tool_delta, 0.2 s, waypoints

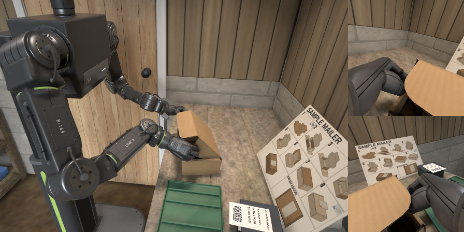R 87 501 649, 61 61 49, 66 -6 -75, 10, tips 16 26 105, 18 50 107, 3 47 105, -10 42 102, -23 43 92. L 75 503 861, 66 62 -43, -59 7 -81, 4, tips 16 -31 105, 17 -50 107, 4 -45 105, -11 -41 101, -23 -40 92. Base. Camera 1440, 1 48 88, 100 -2 0

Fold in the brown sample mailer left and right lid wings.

R500499501501500500513t498492499i500511499m500508500r500511500l500511500 L501501501499501500496t500492498i500511497m500501499r500500500 B500500500
